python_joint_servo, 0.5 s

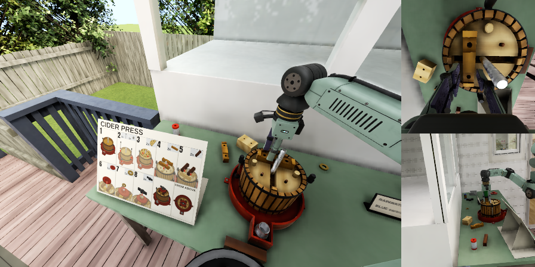R joints 69 111 -74 110 115 -97 135, 647 -63 979, 0 0 -100, -100 -3 0, 35. Torso joints 610. Base. Head 22 40. Camera 235 32 1350, 71 29 -64, 38 -93 0
arm.servo_j([1.200, 1.942, -1.291, 1.927, 2.015, -1.688, 2.351])
arm.gripper.move(0.035)
torso.move(0.610)
base.move(0.000, 0.000, 0.000)
head.move(0.385, 0.697)

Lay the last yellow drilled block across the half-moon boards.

arm.servo_j([1.075, 1.956, -1.235, 1.770, 2.024, -1.798, 2.037])
arm.gripper.move(0.045)
head.move(0.382, 0.697)
